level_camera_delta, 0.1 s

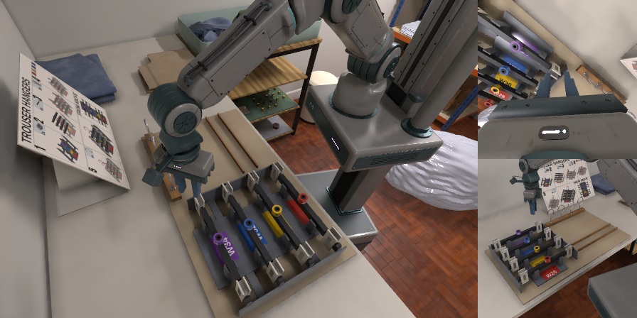R -94 490 339, 0 100 0, -94 0 33, 26. Base. Camera 647, 3 75 66, 100 -4 0

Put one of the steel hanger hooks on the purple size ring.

R458502553500445500500 B500500500
